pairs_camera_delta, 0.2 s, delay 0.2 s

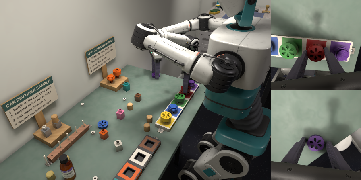R 129 -104 1381, 5 82 58, -18 -56 81, 64. L 272 -12 1167, 5 82 57, 32 -56 77, 50. Base. Camera 1538, -5 -82 -58

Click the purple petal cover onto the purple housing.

R: position x=+0 y=+3 z=+2 rotation rx=+0.0 ry=+0.5 rz=+0.3 grip=-25 | L: position x=+1 y=+11 z=+8 rotation rx=+0.1 ry=+0.0 rz=+0.0 grip=-11 | base forward=+0 left=+0 turn_left=+0.0
